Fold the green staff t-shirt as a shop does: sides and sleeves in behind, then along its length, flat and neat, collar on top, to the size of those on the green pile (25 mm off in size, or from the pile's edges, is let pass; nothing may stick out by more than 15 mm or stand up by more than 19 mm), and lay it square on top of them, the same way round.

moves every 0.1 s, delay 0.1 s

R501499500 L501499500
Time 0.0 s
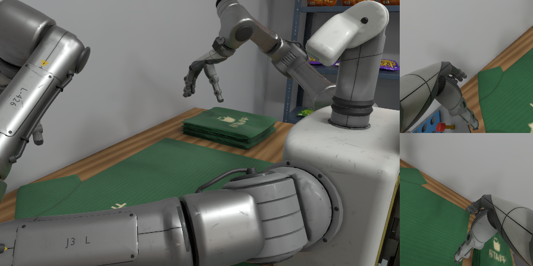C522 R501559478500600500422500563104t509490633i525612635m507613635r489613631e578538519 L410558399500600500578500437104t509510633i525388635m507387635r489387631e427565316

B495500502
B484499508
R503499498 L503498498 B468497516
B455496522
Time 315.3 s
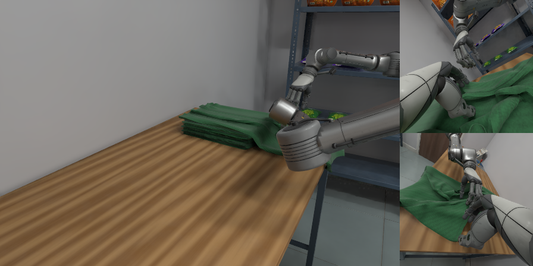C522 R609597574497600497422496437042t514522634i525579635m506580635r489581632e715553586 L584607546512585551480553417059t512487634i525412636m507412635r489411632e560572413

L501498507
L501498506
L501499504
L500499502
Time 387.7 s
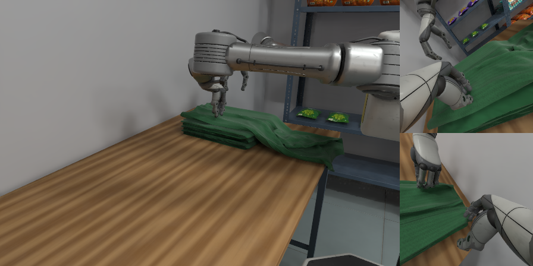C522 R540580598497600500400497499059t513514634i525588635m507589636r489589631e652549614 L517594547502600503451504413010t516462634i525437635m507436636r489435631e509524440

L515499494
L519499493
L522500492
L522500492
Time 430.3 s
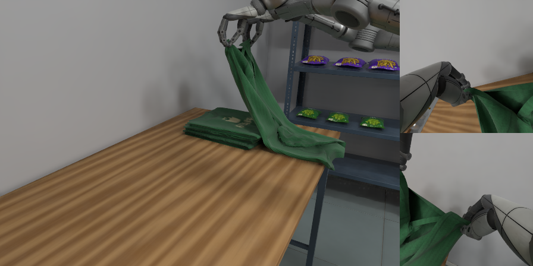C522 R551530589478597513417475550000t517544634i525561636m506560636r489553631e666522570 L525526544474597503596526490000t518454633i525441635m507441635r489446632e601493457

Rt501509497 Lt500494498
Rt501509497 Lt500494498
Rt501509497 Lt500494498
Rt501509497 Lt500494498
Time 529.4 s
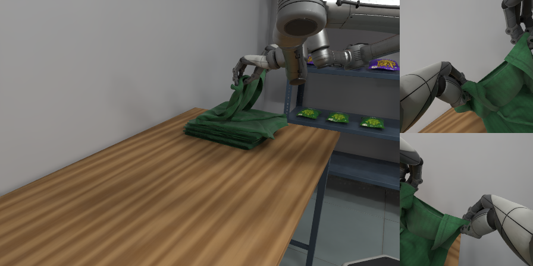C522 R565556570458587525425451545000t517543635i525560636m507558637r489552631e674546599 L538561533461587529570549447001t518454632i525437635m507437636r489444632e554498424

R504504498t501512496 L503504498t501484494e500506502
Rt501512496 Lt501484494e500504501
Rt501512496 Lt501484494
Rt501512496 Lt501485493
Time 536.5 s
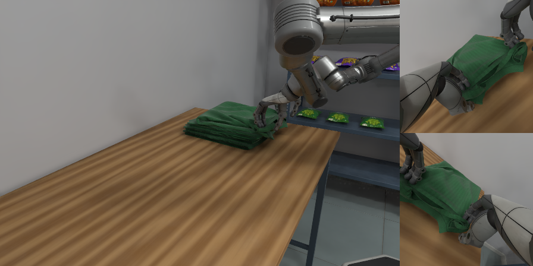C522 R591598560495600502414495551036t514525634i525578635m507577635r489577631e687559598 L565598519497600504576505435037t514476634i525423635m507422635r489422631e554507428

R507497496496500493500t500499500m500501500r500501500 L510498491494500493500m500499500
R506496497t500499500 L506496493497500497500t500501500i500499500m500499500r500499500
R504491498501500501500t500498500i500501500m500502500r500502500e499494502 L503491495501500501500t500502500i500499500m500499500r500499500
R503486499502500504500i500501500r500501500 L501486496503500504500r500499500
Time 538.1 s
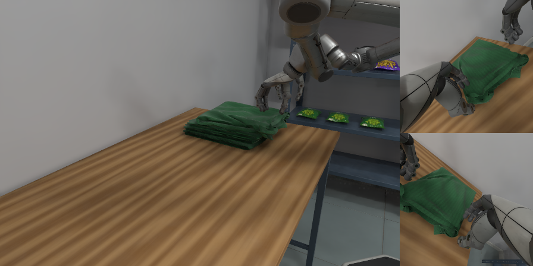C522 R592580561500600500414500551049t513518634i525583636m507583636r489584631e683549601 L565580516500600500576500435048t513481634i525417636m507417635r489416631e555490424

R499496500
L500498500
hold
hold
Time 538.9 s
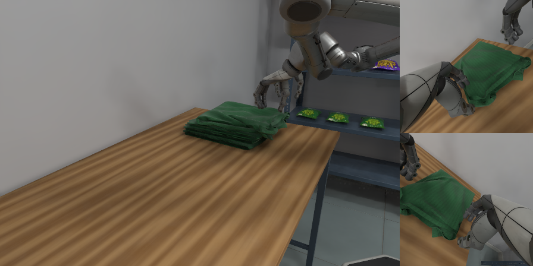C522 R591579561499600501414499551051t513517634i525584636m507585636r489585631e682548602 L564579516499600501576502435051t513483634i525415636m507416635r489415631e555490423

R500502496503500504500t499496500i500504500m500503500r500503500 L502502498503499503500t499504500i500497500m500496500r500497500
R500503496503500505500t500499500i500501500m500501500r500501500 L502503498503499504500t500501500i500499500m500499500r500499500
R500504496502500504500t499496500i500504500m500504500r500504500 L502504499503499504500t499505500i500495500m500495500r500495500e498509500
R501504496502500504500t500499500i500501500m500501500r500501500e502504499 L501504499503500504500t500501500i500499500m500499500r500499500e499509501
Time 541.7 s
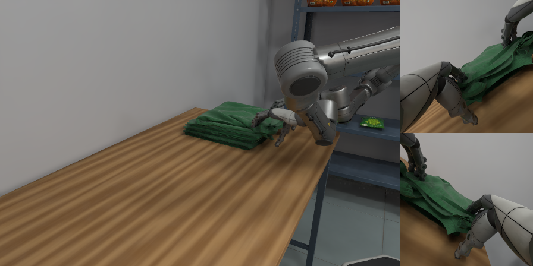C522 R587606559455585527427448544095t510496635i525607636m506608636r489605631e696571591 L562606517459585532566552446091t510501635i525394636m506393635r488396631e557531425

R498501501502500503500i500498499m500496500 L498501502503500503500t500500499i500502499m500504500
R497500502502500503500t501503499i500496500m500495500r500496500 L498500501502500502500i500503499m500505500r500503500
R497499501501500503500t501503499i500495500m500494500r500496500 L497500501502500502500t500498500i500504500m500504500r500503500
R498500501501500502500t501505500i500494500m500495500r500496500 L498499501t501496500i500505500m500505500r500504500
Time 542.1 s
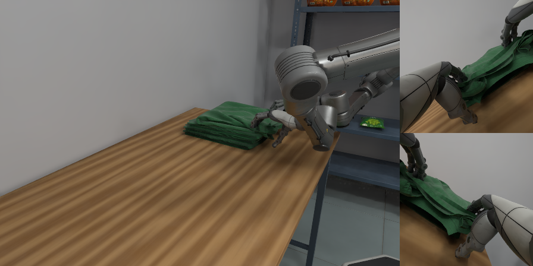C522 R586606559451582530430443542089t510498634i525603635m506603635r489602631e696573589 L561606518455582536564557449086t510501634i525398635m506398635r488398631e558533426

R498500502501500501500t501506500i500495500m500495500r500496500 L498499501501500502500i500505500m500504500r500504500
R498499502501500501500t501506500i500495500m500495500r500495500 L498499502i500505500m500505500r500505500
R498498501t501506500i500495500m500495500 L498499502t501497500i500504500m500504500r500504500
R499499500500500501500t500506500i500496500m500498500r500494500 Lt501496500m500503500
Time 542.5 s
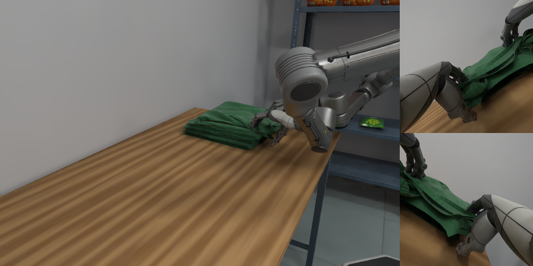C522 R584606560449580531431441541076t511505634i525597635m506597635r489597631e696573589 L560606519454580537563559449077t511497634i525404635m506404635r488403631e558534426

R500499500t501513500i500492500m500496500r500494500 Li500502500
Rt500501500i500499500m500499500r500499500e497497502 Lt500497500i500503500m500502500r500503500
Rm500498500r500502500 Lt500490500i500508500m500504500r500507500
Rt499495500i499500500m500497500r500502500 Lt500498500i500502500m500502500r500501500
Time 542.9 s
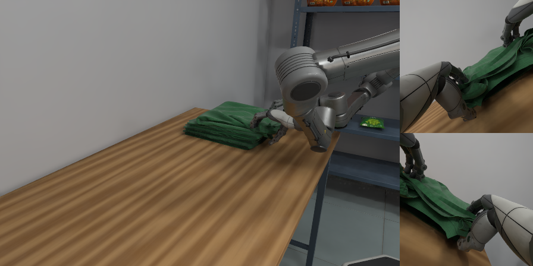C522 R584606560449580531431440541066t512512634i525593635m506595635r489593631e696573589 L560606520454580537563559449070t512492634i525406635m506406635r488406631e558534426

Ri500499500 L500499500t500497500i500503500m500502500r500502500
R500499500m500496500 Lt500503500i500498500m500501500r500497500
Ri500498500
Lr500498500
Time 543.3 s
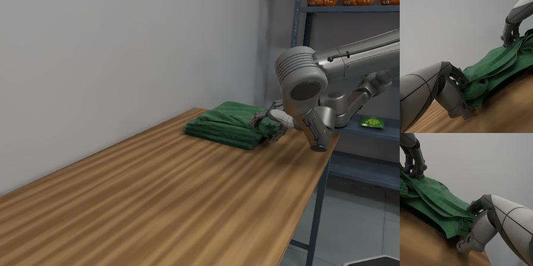C522 R584606561449580531431440541068t512509634i525593635m506593635r489594631e696573590 L559606520454580537563559449066t512489634i525408635m506407635r488408631e558534426

Li500499500
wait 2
Rt500501500m500499500r500498500 L500499500501500500500t500499500i500501500m500502500r500501500
R500499500t500502500i500497500m500498500 L500499500501500501500t500496500i500503500r500505500
R499499500t500503500i500498500m500499500r500495500 L499499500t500499500i500502500m500501500r500501500
R499499500501500501500t500510500i500494500m500497500r500494500 Lt500497500i500504500m500504500r500503500
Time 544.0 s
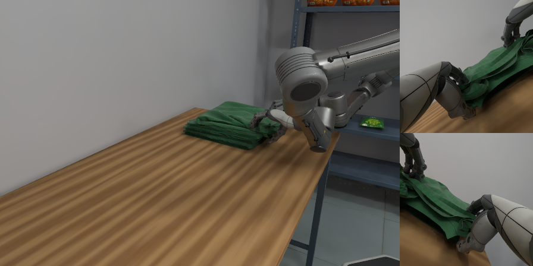C522 R584606561449580531431440541066t512510634i525592635m506593635r489592631e696573590 L559606520453580538562560450064t512489634i525408635m506408635r489409631e558534426

R499499500t500503500i500497500r500498500 L499498501t500497500i500503500m500501500r500504500
R499498501t501503500i500495500m500495500r500497500 L499498501t500490499i500506500m500503500r500505500
Rm500495500 L499498500t500499500i500503500r500502500
R500497500t500502500i500495500m500495500r500497500 L500497500t500498500i500505500m500505500r500502500
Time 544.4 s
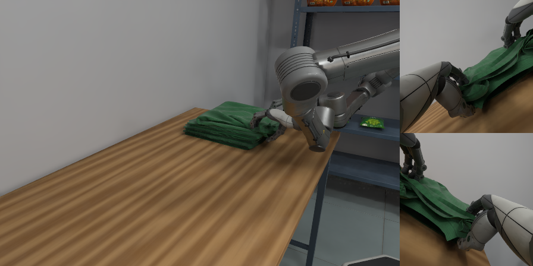C522 R583605561448579531432439541057t513515634i525588635m506589635r489588631e695573590 L558605520453580538562560450055t513483634i525412635m506410635r489413631e558534426

R500497500499500498500i500499500m500499500r500497500 L500497500499500499500m500505500e499495502
R500497500498500497500t501512499i499493500m500497500r500496500 L500497500498500497500t500494500m500501500r500504500e498491502
R499497500497500495500t501521497i499488499m500494499r500496500 L500497500497500496500t501483497i499508499m500504499r500504500
R499496500496500494500t502525495i499485498m500491499r500496500 L499496500496500495500t502474495i499514498m500507499r500504500
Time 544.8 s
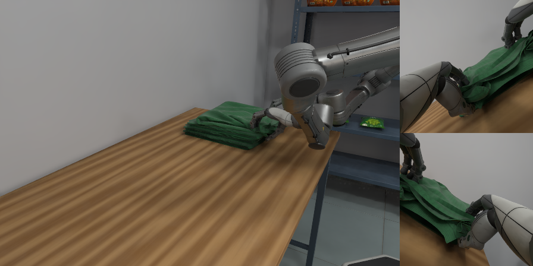C522 R583604561450581530430442542049t514520634i525584635m506587635r489584631e695572590 L558604520455582536563558449050t514480634i525416635m506413635r489416632e557532427

R499495500496500493500t502524494i499486497m500491498r500496500 L499496500495500494500t502477494i499514497m500509498r500504500
R500496500496500493500t501515496i499489498m500492499r500494500 L499495500495500493500t500489497i500509499m500507499r500506500
R499496500496500493500t499502500i500494500m500494500r500493500 L500496501495500494500t499498500m500505500r500507500
R499497501496500493500t498496502i500497500 L500497501495500494500t498504502i500501501
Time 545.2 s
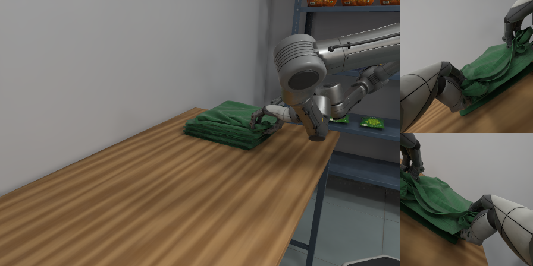C522 R583603561458587525425451545018t517542629i524573634m506579634r489577631e693569592 L558603520462587531568549445018t517459630i524428634m506422634r489422632e556527426

R500498501496500493500t498493502i500499500m500498500r500499500 L500497500495500494500t498507503i500499501m500501501r500501500e498486504
R500498500496500493500t498490502i500503500m500499500r500502500 L499496500495500494500t498510503i500496501r500498500
R499498500496500493500t498488502i500505501m500500501r500504500 L499496501495500494500t498512502i501495501r500497500
R499497501496500493500t499492502i501503501m500498500r500501500e490490505 L499496502495500494500t499507501i501497501m500502500r500499500
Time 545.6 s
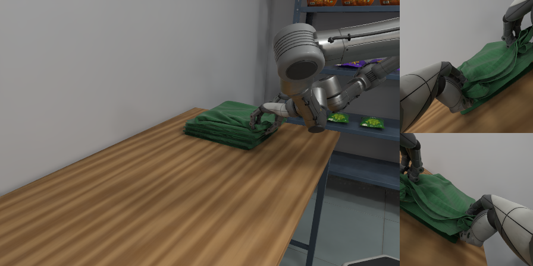C522 R582602561467592520421461547028t516531632i524574634m506578635r489575631e690566593 L558602521470592524572539442028t515469634i524426635m507422635r489424632e555522426

R499497501496500494500t499498501i501503501m501500500r500499500 L499497501495500494500m500502500
R498497501497500495500t500507499i500498500m500498499r500496500 L498497501496500495500t500499500i500501500r500502500
R498498501498500496500t501516497i499493499m500496499 L499497501498500497500m500499500r500503500
R498498501t502524493i499488497m500493498 L499498501499500499500t501490498i499505499m500502500r500505500
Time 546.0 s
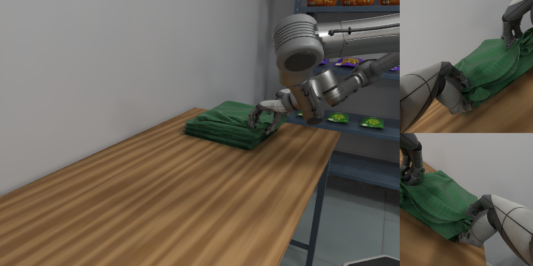C522 R582601562474595515418470549029t515530633i525574635m507577635r489574631e687563595 L557601521477596519574530440032t515473634i525425635m506424635r489424632e555517427

Rt501520493i499489497m500493498r500498500 L499499501499500499500t502481495i499510498m500504499
R499499500500500499500t500513496i499491498m500494499r500497500 L498498501t502476492i499513496m500507498r500503500
R499500501t499509497i499492498m500495499r500497500 L498498501t501481494i499511497m500507498r500503500
R499500501t500509497i499491498m500495500r500497500 Lt500489497i499508498
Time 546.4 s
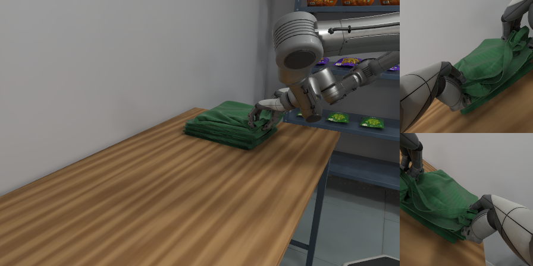C522 R581601562476596515417472549008t518545630i524568634m507572634r489571631e686562595 L557601522478596518575528440008t518455629i524434633m506428634r489429632e554516427

R499499501t500511496i499490497m500494499r500497500 L499500500t500491497i499508498m500505499r500503500
R498499501t500511496r500497500 L498500501t500490496i499509497m500506499r500503500
R498500501t500512495i499490497m500494498 L498500501t500489496i499510497r500503500
R498500501t500512495i499489497r500498500 L499500501t500489496
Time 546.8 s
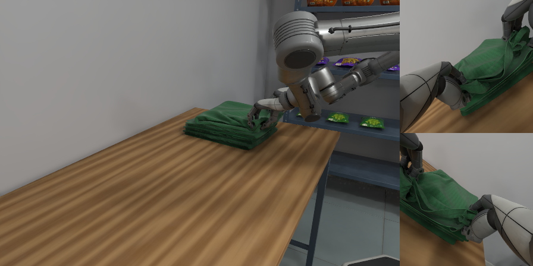C522 R580600563476596515417472549007t518545630i524567634m507569634r489568631e686562595 L556600522478596518575528440005t518454630i524434634m507431634r489433632e554516427

R498500501t500512495 L498500501t500488496m500505499r500502500
R498500501t500513495 L498500501t500488496i499511497m500506499r500502500
R498500501t500514495m499495499r500498500 Lt500488495
R498500501t500514495i499489497m499494499 L499500500t500487495i499512497m499506498r500502499
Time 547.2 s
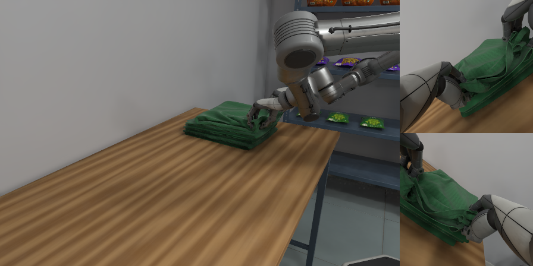C522 R580600563476596515417472549007t518545631i524567634m507569634r489566631e685562595 L555600523478596518575528440004t518454631i524435634m507432634r489435632e555515428

Rt501514495 L498500500t500486494m499506498r500503499
R499500501500500501500t501515494i499488496m500494498 Lt501486494i498512496
Rt501515494m500494498r500498500 L499500500500500501500t501485494i498513496m500507498
Rt501515494i498488496 Lt501485494
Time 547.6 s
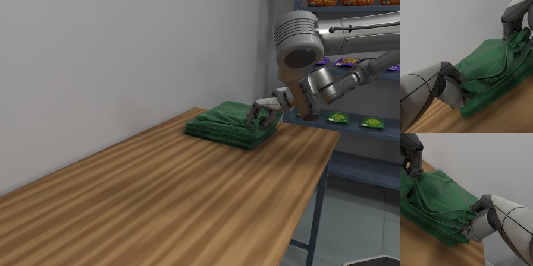C522 R579600563476596515418472549006t518545631i525566635m506568635r489565632e685562595 L555600523478596518575528440004t518454631i524435635m506433635r489437631e555515428

Rt501515494 Lt501485494r500502500
Rt501516494 Lt501484494i499513495
Rt501516494m500494498 Lt501484493r500502500
Rt501516494i499487496m500493498 Lt501483493m500507497
Rt501516494 Lt501483493i498513495r500502500
Rt501516493r500498500 Lt501483493
R500500500t501517493i499486495m500493497 Lt501483493
R500498500t501517493 L500499500t501483493
R500496500501500501500t501517493 L500496500501500501500t501483493e500498501
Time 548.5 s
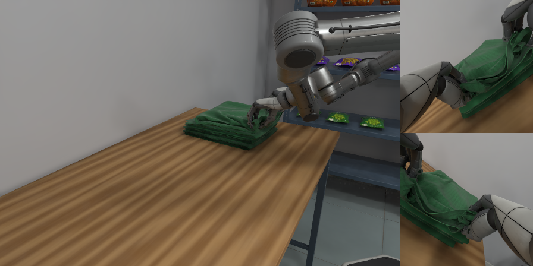C522 R579600563475596515418471549006t518545632i525566635m506567635r489563632e685562595 L555600523477596518574529440003t518455631i524436635m507434635r489438632e555515428

R499492500501500502500t501517493 L500493499502500502500t501483493i498514495e500497501
R500489500502500503500t501517493m500492497 L500490499502500502500t501483493
R500486500502500503500t501517493 L500487499502500502500t501483493
R500485500502500503500t501517493e498494503 L500485499502500503500t501483493
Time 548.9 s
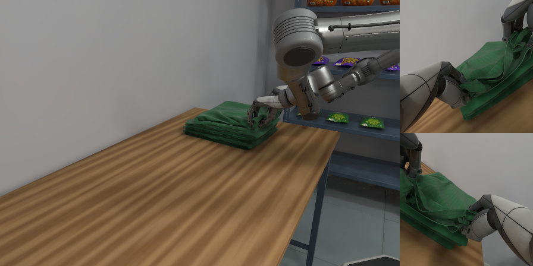C522 R579598564473595516418469549005t518545632i525566635m507567635r489563632e685561595 L554598523476595520574531440003t518454632i524436635m507435635r489439632e554514427

R499484500501500503500t501517493 L500485500502500503500t501483493
R499484500501500502500t501517493 L500485501t501483493
R499485501501500501500t501517493 L500484501501500501500t501483493m499507498r500502499
R499485501501500501500t501517493 L499484500501500501500t501483493e499489501
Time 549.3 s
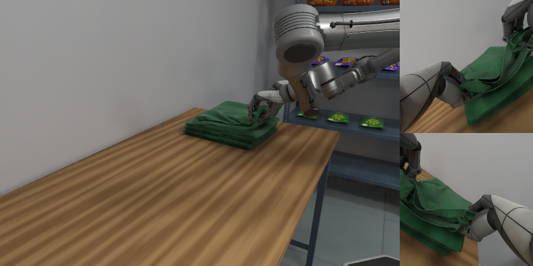C522 R578592564470594518419465548005t518545632i525566635m507567635r489563632e684559596 L554592523473594522573535441002t518454632i524435635m507435635r489439632e554512426

R498485501501500501500t501517493 L498485500501500501500t501483493
R498485501501500501500t501517493 L498485501t501483493i499515495m500507497
R497484501t501517493e495491502 L498484502501500501500t501483493
R498485501501500501500t501517493e495490503 L498485501t501483492i498516494r500502500
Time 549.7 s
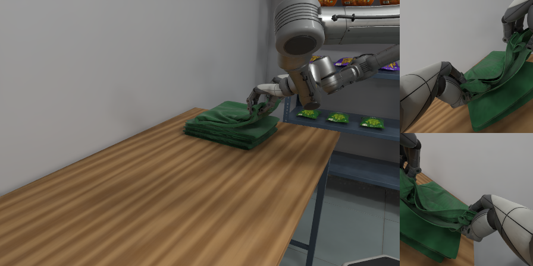C522 R577586565469593519420464548005t518545632i525566635m507567635r489563632e683557597 L553585524472593523572536441002t518454632i525435636m506435635r489440631e554507425

R498486501t501517493 L497486501t501482492m500508497
R498488501t501517493 L497489501t501482492
R498490501t501517493 L498490501t501482492
R499493500t501517493 L499493500t501482492
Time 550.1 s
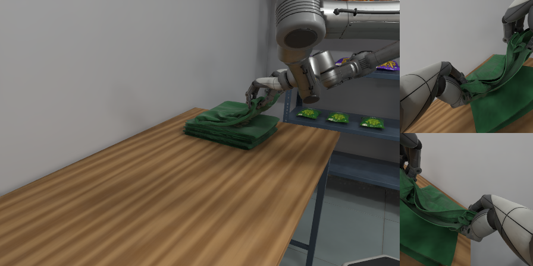C522 R576580566468593520420463547005t518545632i525566635m507567635r489563632e681554598 L551580525471593524572537442002t518454632i525436636m507436636r489440632e554503424

Rt501517493r500498499 L500496500t501482492
Rt501517493 Lt501482492
Rt501517493 Lt501482492
R501499500t501517493 Lt501482492
Rt501517493r500499500 Lt501482492
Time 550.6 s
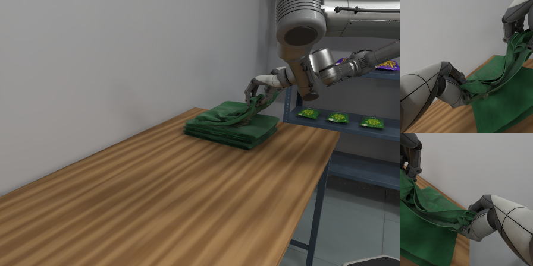C522 R575579566468593520420463547005t518545632i525566635m507567635r489562631e681553599 L551579525471593524572537442002t518454632i525436636m507436636r489440632e554502424

Rt501517493 Lt501482492
Rt501517493 Lt501482492
Rt501517492 Lt501482492
Rt501517492 Lt501482492
Rt501517493 Lt501482492
R501496499t501517493 L501496499t501482492
R500492499t501517493 L500492499t501482492
R499487500t501517493 L499487499t501482492
R499483500t501517493 L498483499t501482492e501485499
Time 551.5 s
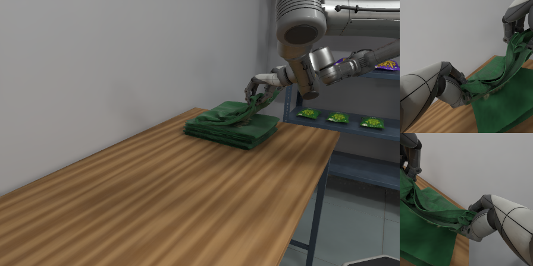C522 R575577566468593519420463547005t518545632i525566635m507567635r489562632e680552599 L551577525471593524572537442002t518454632i525436636m507436636r489440632e554502424

R499478500499500499500t501518493m499492497 L498479498499500500500t501482492
R499475500t501518492 L498475498499500499500t501482492
R499473500499500499500t501518492e491484504 L498473498499500499500t501482492
R499473500t501518492e491482505 L498473499499500499500t501482492
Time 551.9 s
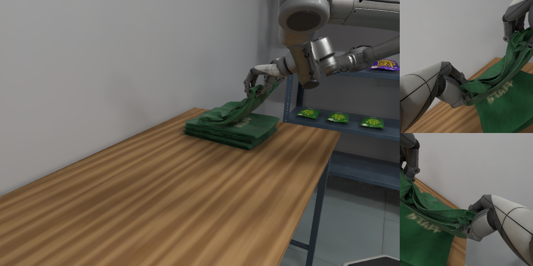C522 R574568566469593518420464548005t518545632i525566635m506567635r489562632e678548600 L549568525472593523572536441002t518454632i525436636m507436636r489440632e554495422

R500473500499500499500t501518492 L500473499499500499500t501482492
R501473500499500498500t501518492 L501473499498500498500t501482492e504478497
R502472499499500498500t501518492 L501472499498500498500t501482492e505476498
R502472498499500498500t501518492 L502472499498500498500t501482492e506476498
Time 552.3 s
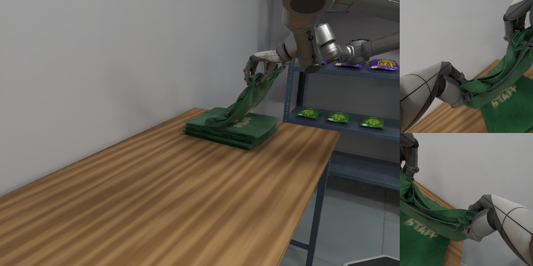C522 R574557566471594517419467548005t518545632i525566635m506567635r489562632e675541602 L549557525474594521573533441002t518454632i525436636m507436636r489440632e556486420

R503473498499500497500t501518492 L503473498498500498500t501482492e506478497
R503472498499500497500t501518492 L503472498498500498500t501482492e507478498
R504473497499500497500t501518492 L504473498498500498500t501481492e507479498
R505474497498500497500t501518492 L505474497498500498500t501481492e507480497
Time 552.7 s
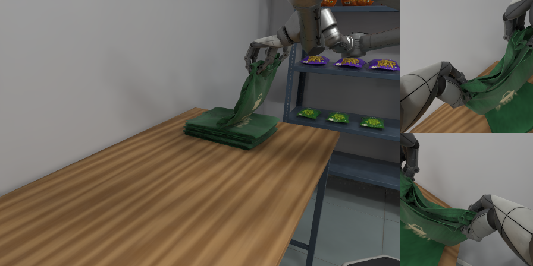C522 R575546566475596515418471549005t518545632i525566635m506567635r489562632e672534603 L550546524477596518574529440002t518454632i525436636m507436636r489441632e559476418

R507473496498500497500t501518492 L507474495498500498500t501481492e508479495
R510473494498500497500t501518492 L510473494498500497500t502481492i498516494
R513476492499500497500t501518492i497485495 L513475492498500497500t502481492
R515479491499500498500t501518492 L515479491498500498500t502481492
